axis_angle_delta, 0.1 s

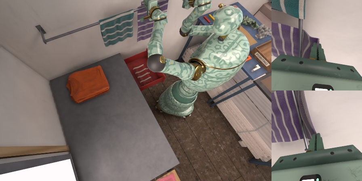R 470 -66 1393, 98 -7 -17, 17 -2 99, 3. L 564 141 1389, 90 -40 -18, 16 -7 98, 3. Base. Camera 18 803 1996, 25 -27 -93, -72 -70 1

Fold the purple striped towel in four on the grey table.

right position: 0.0 0.0 0.0; rotation: -0.21 0.98 -0.04 0.1; gripper: 0.0
left position: 0.0 0.0 0.0; rotation: 0.31 0.95 -0.03 0.1; gripper: 0.2
